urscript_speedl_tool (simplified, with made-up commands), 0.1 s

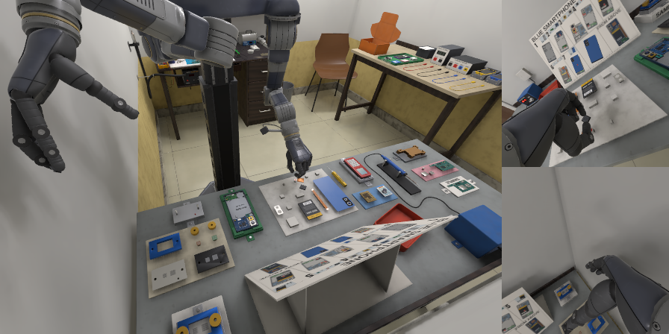R -216 182 262, 54 82 -21, -55 15 -82, 96, tips 15 -12 123, 21 106 124, 4 106 125, -13 107 122, -28 104 102. L 170 603 607, 3 99 -16, -42 16 89, 4, tips 17 -33 106, 18 -61 108, 6 -43 74, -10 -40 66, -21 -39 60. Base. Camera 654, 0 68 73, 100 -1 0

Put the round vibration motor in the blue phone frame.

right: speedl(in_tool([0.000, 0.000, 0.000, 0.00, 0.00, 0.00]), a=5)
right: rq_move(0)
right: set_thumb([0.000, 0.000, 0.000])
right: set_index([0.000, 0.000, 0.000])
right: set_middle([0.000, 0.000, 0.000])
right: set_ring([0.000, 0.000, 0.000])
right: set_little([0.000, 0.000, 0.000])
left: speedl(in_tool([-0.030, 0.019, 0.053, -0.27, -0.07, -0.04]), a=5)
left: rq_move(243)
left: set_thumb([0.000, 0.000, 0.000])
left: set_index([0.000, 0.000, 0.000])
left: set_middle([0.000, 0.000, 0.000])
left: set_ring([0.000, 0.000, 0.000])
left: set_little([0.000, 0.000, 0.000])
set_base([0.000, 0.000, 0.00])
